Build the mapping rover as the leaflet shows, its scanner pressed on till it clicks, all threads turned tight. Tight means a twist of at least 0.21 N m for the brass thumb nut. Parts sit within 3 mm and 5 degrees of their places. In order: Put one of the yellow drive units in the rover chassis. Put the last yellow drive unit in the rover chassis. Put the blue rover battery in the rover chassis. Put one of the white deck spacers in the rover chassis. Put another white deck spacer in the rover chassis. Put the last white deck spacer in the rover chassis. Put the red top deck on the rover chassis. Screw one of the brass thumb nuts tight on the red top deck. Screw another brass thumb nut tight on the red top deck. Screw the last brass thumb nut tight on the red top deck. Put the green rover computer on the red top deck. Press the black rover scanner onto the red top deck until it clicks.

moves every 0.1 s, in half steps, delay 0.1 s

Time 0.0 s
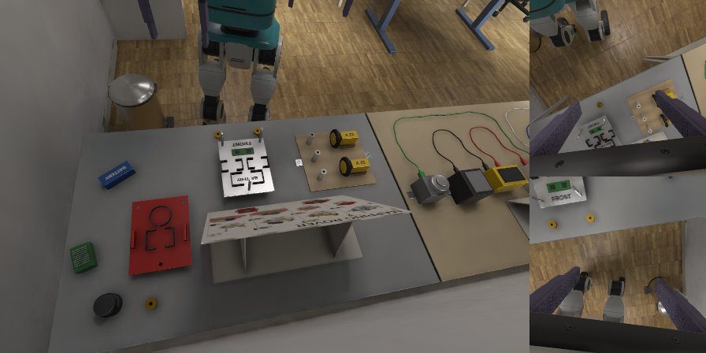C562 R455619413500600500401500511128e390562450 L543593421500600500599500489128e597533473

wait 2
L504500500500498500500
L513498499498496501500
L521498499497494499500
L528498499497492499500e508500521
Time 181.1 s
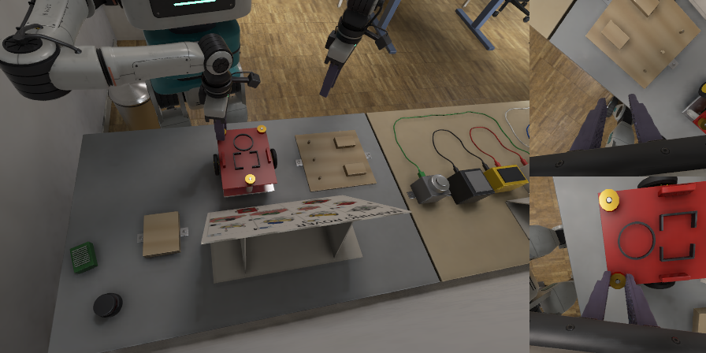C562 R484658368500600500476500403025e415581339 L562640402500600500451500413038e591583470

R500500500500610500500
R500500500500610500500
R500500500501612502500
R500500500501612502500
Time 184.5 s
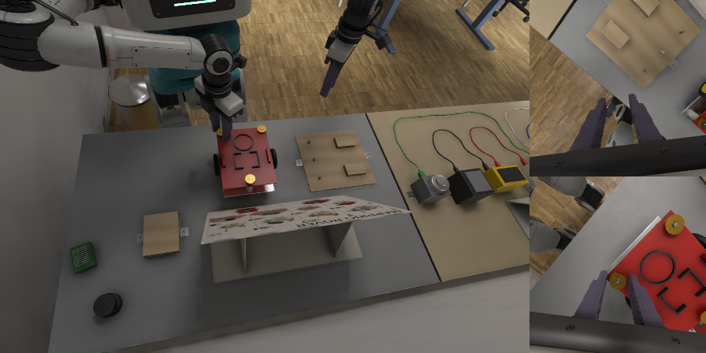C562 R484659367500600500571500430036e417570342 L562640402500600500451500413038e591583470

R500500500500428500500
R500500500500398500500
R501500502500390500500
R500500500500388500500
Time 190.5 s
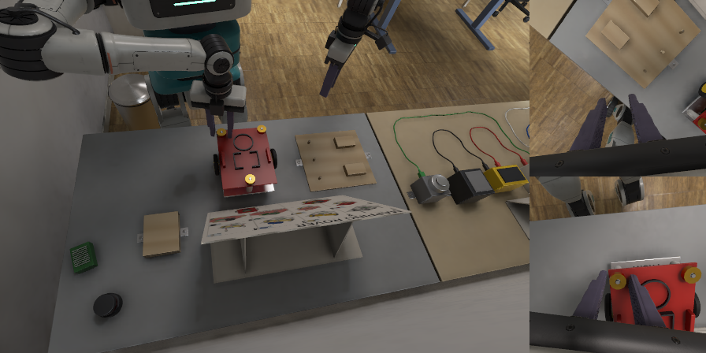C562 R484658368500600500600500495038e416573341 L562640402500600500451500413038e591583470

R472458470500512500500
R448470443500520500505e428482498
R431486428500524500500e412492499
R427498425500526500504e411500502
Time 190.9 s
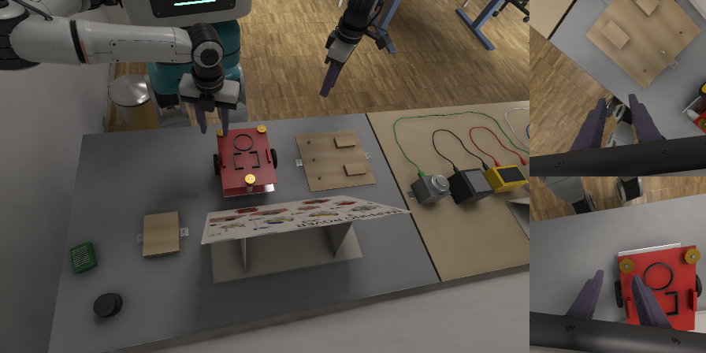C562 R476650359500600500599500484048e402569341 L562640402500600500451500413038e591584470

R426506424501526502500
R428510423501526502505
R428512423498526501500
R429512424498528501505
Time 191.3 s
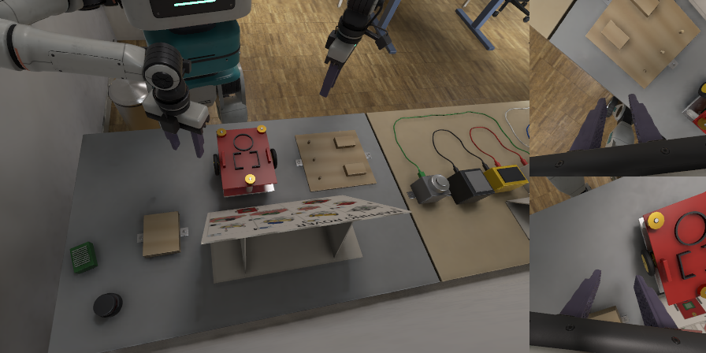C562 R460651342500600501594500465057e384572342 L562640402500600500451500413038e591583470

R429514424500528500500
R428516423500526500505
R428518423498526501500
R429518424498526501505
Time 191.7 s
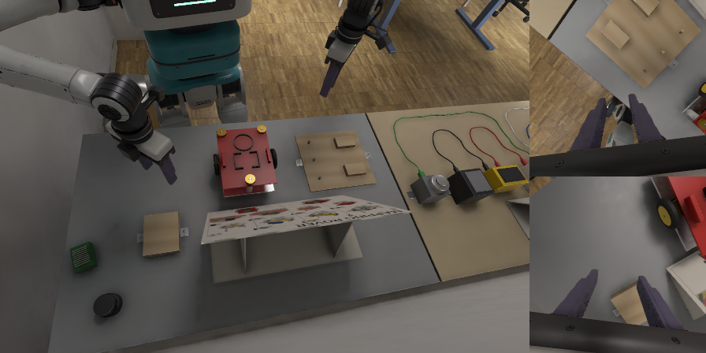C562 R445654325501600501585500447067e371576346 L562640402500600500451500413038e591583470

R430518426499526503500e474506512
R429520424499526503505
R430520423498526501500
R429522424497526499505
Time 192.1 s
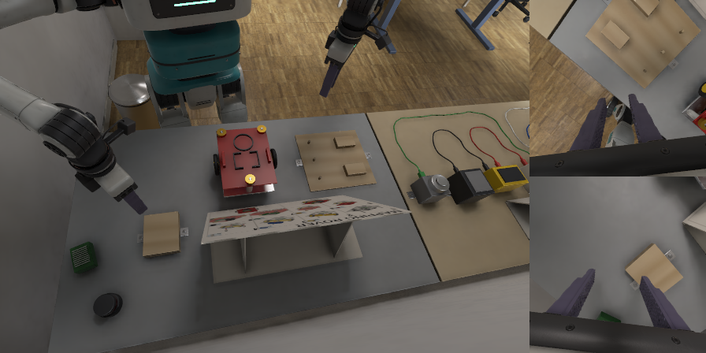C562 R429658308500600501572501431077e366579348 L562640402500600500451500413038e591584470

R430524426498526501500
R432524425498526501505
R433526427498524501500
R436528432498524501500
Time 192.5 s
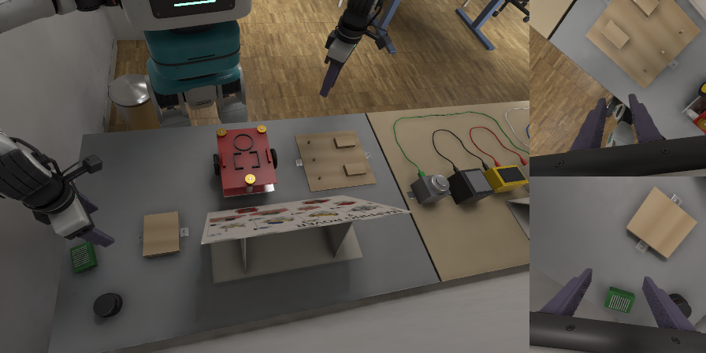C562 R414664292500600500557500418087e366583347 L562640402500600500451500413038e591584470

R449528445498520501500
R464526459498512501500
R483516477498506501500
hold
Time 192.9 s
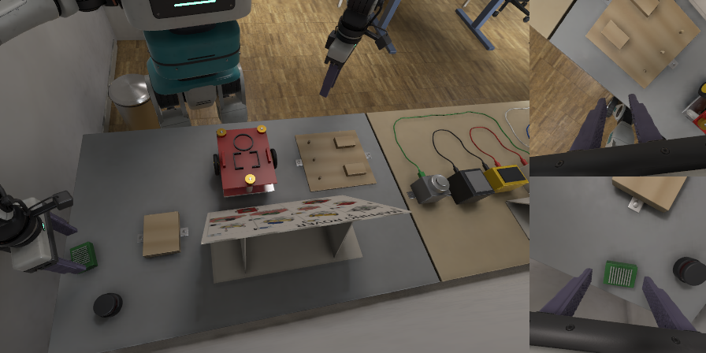C562 R404670281500600501546501411087e369586346 L562640402500600500451500413038e591584470

hold
hold
R502516499
R503534501
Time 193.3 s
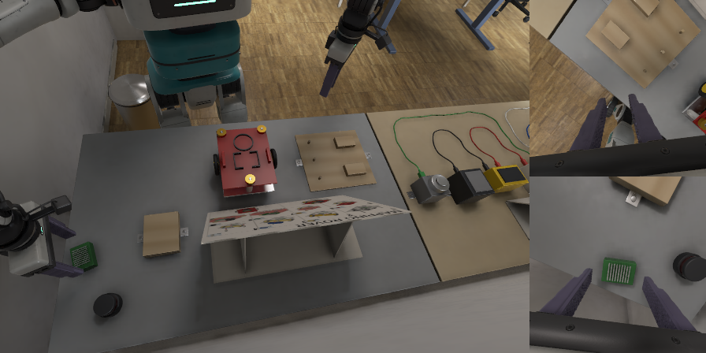C562 R404670281500600500546500411087e369587345 L562640402500600500451500413038e591584470

R503540501
R502538499
R502530499499500498500
R500520500
